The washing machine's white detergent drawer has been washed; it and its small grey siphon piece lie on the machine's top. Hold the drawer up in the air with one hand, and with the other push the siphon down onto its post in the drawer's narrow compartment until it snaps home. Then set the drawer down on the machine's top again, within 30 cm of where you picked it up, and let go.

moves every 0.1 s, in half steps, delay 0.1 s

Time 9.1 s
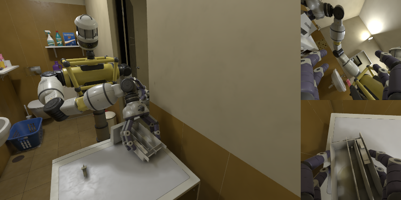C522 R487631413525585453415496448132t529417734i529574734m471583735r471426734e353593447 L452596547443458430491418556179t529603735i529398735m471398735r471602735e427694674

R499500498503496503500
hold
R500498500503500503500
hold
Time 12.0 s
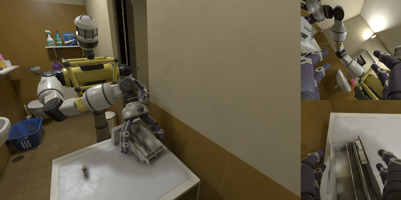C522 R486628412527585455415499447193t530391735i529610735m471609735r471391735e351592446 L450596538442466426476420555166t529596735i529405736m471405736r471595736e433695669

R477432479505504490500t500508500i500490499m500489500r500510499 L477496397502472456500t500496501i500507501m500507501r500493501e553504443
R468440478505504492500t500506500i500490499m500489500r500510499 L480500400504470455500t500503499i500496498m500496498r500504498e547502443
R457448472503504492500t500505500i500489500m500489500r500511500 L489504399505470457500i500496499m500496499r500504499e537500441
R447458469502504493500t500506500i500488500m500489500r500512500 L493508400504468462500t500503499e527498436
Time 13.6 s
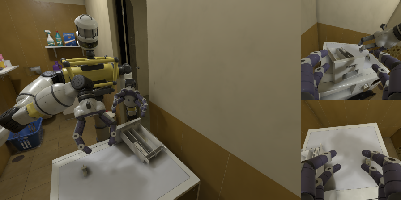C522 R433615387532578446412505453090t530436735i529551734m471551734r471449734e301599426 L464601458513527405405476480170t529598734i529402735m471402735r471598735e443684597

R443516475492498501500t500512500i500487478m500487479r500513478 L547486406538462492500e511396346
R448514477494498500500t500512493i500489484m500489485r500511484 L542492404542464497500e507384351
R455510479494496502500t500512485i500490492m500490492r500510492 L538506406546466503500e501374360
R462510480496496501500t500511481i500491498m500491498r500509498 L536518411547470510500e498370374
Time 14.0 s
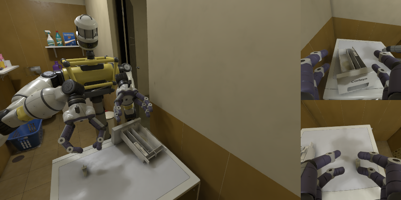C522 R421618382533575442413501451055t530454730i529534712m471534712r471466711e286601425 L474601439537550422413490452170t529598734i529402735m471402735r471598735e445664566

R470506484496498500500t500512484i500487499m500487499r500513499 L527530421544478515500e519378400
R475506486t500510491i500494500m500495500r500505500 L520538434537484518500e547392428
R484502491t500508496i500495500m500495500r500505500 L517534455528490517500e557418459
R490502495t500507499i500497500m500497500r500503500 L514528469518496514500e549442477
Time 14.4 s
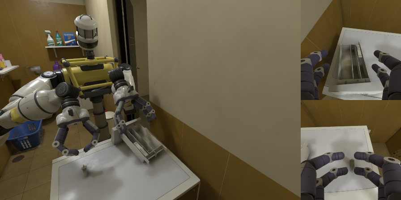C522 R415619378534573441413500450028t530470711i529523711m471523711r471477710e277603425 L480609424541576450423500436170t529598734i529402735m471402735r471598735e452635543

R495502498t500511500 L506516483508500510500e531470490
Rt500503499i500495498m500495498r500504498 L502508495502502506500
Rt500501500i500499500m500499500r500501500
Rt500502499i500497499m500496499r500503499
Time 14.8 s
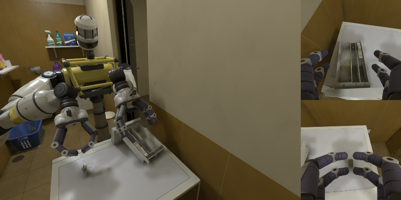C522 R414620378534573441413500450017t530477710i529518710m471518710r471481709e276603425 L481611422538580454423499436170t529598734i529402735m471402735r471598735e455630541

Rt500507497i500491496m500491496r500509496
Rt500501500i500499500m500500499r500501500
R501504497t500500502i500504502m500505502r500496502 L503506497t500495500i500504500m500504500r500496500e507498502
R503518492t500499502 L511520485e528496506
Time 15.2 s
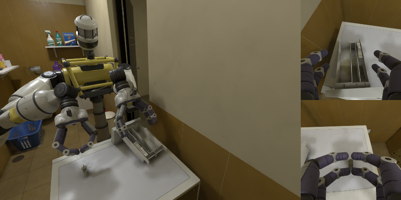C522 R414620378534573441413500450009t530480709i529515708m471515708r471485708e276603425 L481612422537580453423499436170t529598734i529402735m471402735r471598735e455631542

R508534486 L522536474i500504500m500504500r500496500e536498510
R511546483 L528550468t500496501i500505501m500505501r500495501e525504510
R511546483 L527556466t500501500i500501500m500501500r500499500e513510510
R508540486 L526560466498500501500t500498501i500507501m500507501r500493501e504516511
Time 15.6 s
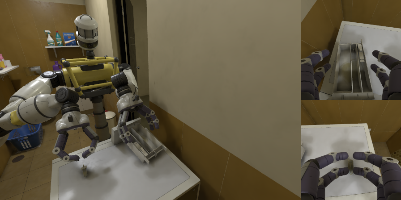C522 R416628374534573441413500450014t530480710i529519710m471519710r471481710e277606426 L486621416538580454423500436159t529592735i529408735m471408735r471592735e461630543

R507536491 L523562472t500501499i500499499m500499499r500501499e502520512
R505530492 L518558476e501522513
R502518495 L513546484e501520513
R501508497 L509534490i500499500m500499500e500518511
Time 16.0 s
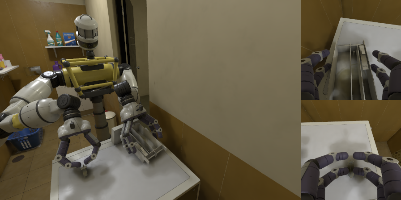C522 R417634373534573441413500450014t530480710i529519710m471519710r471481710e277608427 L490632411538581455424500435160t529593734i529407734m471407734r471593734e461633545

R502504499 L504526494t500494500i500505500m500505500r500495500e501514508
R500504500 L502518495
L501510497i500505500m500505500r500494500
Li500505500m500505500r500494500
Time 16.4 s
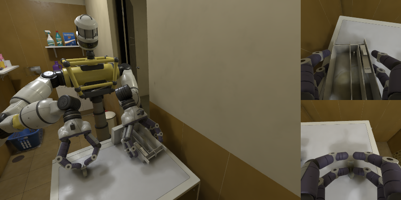C522 R417635373534573441413500450014t530480710i529519710m471519710r471481710e276609427 L491636410538580454424499436150t529587734i529412734m471412734r471588734e461635546

Lt500499500i500506500m500506500r500494500
Lt500498500i500506500m500506500r500494500
Rt500506500i500495500m500495500r500504500 Lt500496500i500506500m500506500r500494500
Lt500496500i500506500m500506500r500494500
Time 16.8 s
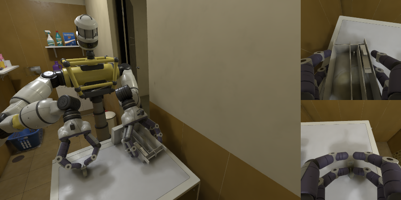C522 R417635373534573441413500450011t530482711i529518711m471519711r471481710e276609427 L491636410538580454423499436141t529585734i529419734m471419734r471580734e461635546

Rt500506500i500495500m500495500r500505500 Lt500496500i500501500m500506500r500494500
Rt500504500i500495500m500495500r500505500 Lt500496500m500501500r500499500
Rt500503500i500495500m500495500r500505500 L500500500t500496500i500499500
Rt500503500i500496500m500495500r500505500 Lt500495500
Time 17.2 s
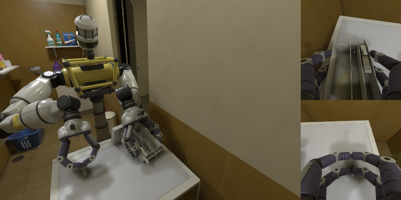C522 R417635373534573441413500450000t530488711i529512711m471513711r471487710e276609427 L491636410538580454423499436135t529580734i529419734m471421734r471580734e461635546

Rt500501498i500497498m500497498r500503498
Rt500500498i500498498m500498498r500501498 Lt500501500i500501500
Rt500500499r500501498 Lt500494501i500513501m500513501r500487501
Ri500499499 Lt500485500i500526499m500526499r500474499
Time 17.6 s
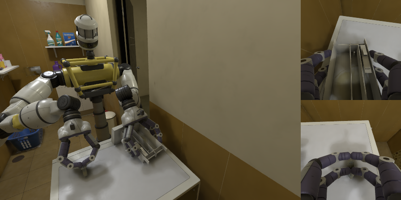C522 R417635373534573441413500450000t530488710i529511710m471511710r471487710e276609427 L491636410538580454423499436132t529578734i529420734m471422734r471579734e461635546

Lt500476499i500537497m500538497r500462497
hold
Li500535498m500536497
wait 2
R506490498501500502500 L497492499
R510478498503500503500 L493480498498500501500
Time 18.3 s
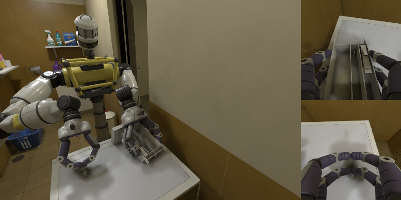C522 R417635373534573441413500450000t530488710i529511710m471511710r471487710e276609427 L491636410538580453423499436128t529576734i529422734m471424734r471578734e461635546

R518458497506500504500 L489464498496502501500
R524442495508500505500 L484452498496504500500
R533424491514500508500 L481438495494506500500
R542410488517500506500e587442492 L476432492494508500500
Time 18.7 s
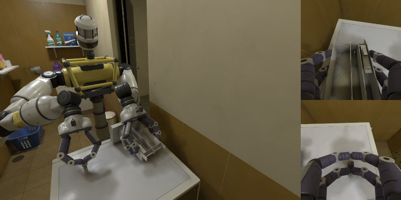C522 R421626372532577445413500450000t530488710i529511710m471511710r471487710e286601425 L488628409538578450422497438128t529576734i529422734m471424735r471578734e460634545

R547402488519500505500 L476434492492508501500
R549402489521500505500 L474440489492510501500e503484492
R551404489520500503500 L476454488491510499500
R553408488522498502500 L477462485490508497500
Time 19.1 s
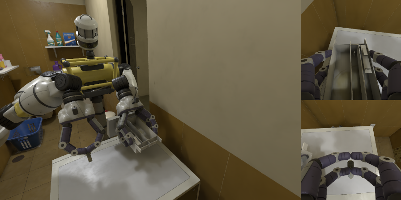C522 R431606370529586457414504450000t530488710i529511710m471511710r471487710e305586425 L483616406535574443418494443128t529576734i529422734m471424735r471578734e461631543

R558408490522496500500 L476472482488508496500
R564412494521496498500 L476480482489508494500
R574422503519496499500 L477488479487510490500
R582434511518498502500 L475490475489510487500
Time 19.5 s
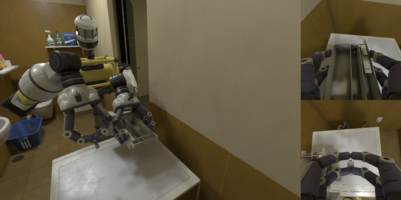C522 R443588369529592475415513448000t530488710i529511710m471511710r471487710e326566430 L478610402535567435415494448128t529576734i529422734m471424735r471578734e459633544

R589450525510500505500 L473490474488508485500
R591468540502502510500 L473484474489506483500e503508507
R580486546490504513500 L474480478492506484500
R569498546486504514500 L482476481494506485500
